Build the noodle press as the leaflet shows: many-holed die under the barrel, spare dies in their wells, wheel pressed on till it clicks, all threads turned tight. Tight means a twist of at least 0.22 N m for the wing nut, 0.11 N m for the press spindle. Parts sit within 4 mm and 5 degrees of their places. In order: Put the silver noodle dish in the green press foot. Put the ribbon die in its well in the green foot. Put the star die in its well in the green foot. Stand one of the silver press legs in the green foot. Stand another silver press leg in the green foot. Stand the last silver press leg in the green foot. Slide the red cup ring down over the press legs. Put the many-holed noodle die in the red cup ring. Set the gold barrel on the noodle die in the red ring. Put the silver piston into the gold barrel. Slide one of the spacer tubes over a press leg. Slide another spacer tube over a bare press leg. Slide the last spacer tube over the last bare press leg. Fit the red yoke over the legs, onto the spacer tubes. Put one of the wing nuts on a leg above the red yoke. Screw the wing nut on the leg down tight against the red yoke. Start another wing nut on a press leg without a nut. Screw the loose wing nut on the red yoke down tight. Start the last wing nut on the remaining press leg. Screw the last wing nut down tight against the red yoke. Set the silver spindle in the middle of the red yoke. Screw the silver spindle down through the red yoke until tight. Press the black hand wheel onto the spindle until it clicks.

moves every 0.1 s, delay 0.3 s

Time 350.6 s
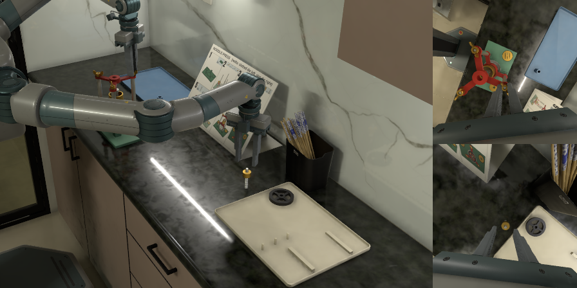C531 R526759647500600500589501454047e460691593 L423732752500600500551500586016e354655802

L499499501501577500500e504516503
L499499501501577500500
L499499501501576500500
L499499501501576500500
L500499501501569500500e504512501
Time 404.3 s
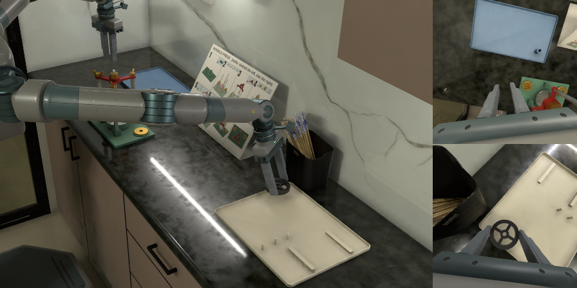C531 R551773636528595486456500410078e462687603 L395738800500600500579500439031e313673827

R443469541
R443470542
R443471542500501501500e497477508
R442471542e498477513
R442472543500501501500e498476518
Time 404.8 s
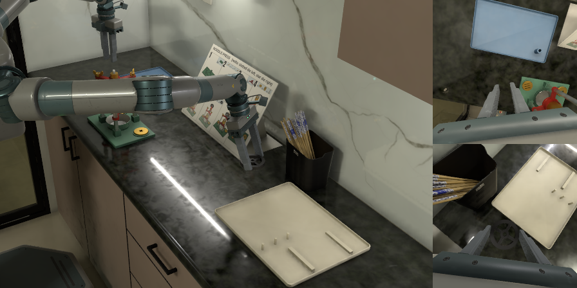C531 R531760651528595486454500411078e459674597 L394738800500600500579500439031e313673827

R442473543500502501500e499479522
R442474543e499479525
R442474543e499479528
R442474542500501501500e498479531
R442475542500501501500e498480534
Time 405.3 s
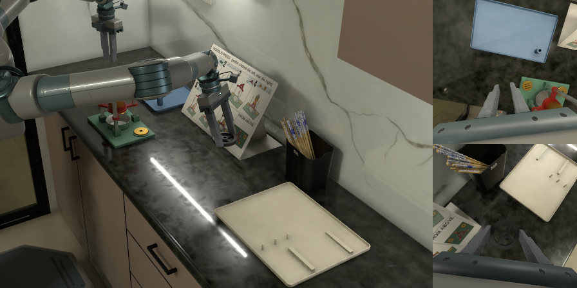C531 R508749668528595485453500412078e458664601 L394738800500600500579500439031e313673827

R442475543e497480538
R442476543500502501500e496480541
R442476543e494479543
R442476542e492479545
R442477542500501500500e490479546
